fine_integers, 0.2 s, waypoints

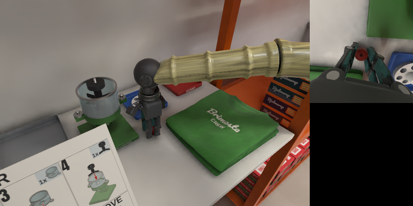R 780 -85 32, 0 0 -100, 100 -6 0, 30. Base. Camera 314 109 558, 71 -32 -63, -43 -90 -2
78011,-8454,3156,22898,21500,29,3013,0,0,0

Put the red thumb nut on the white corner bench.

78041,-8433,2301,22953,21528,111,2027,5,1,0
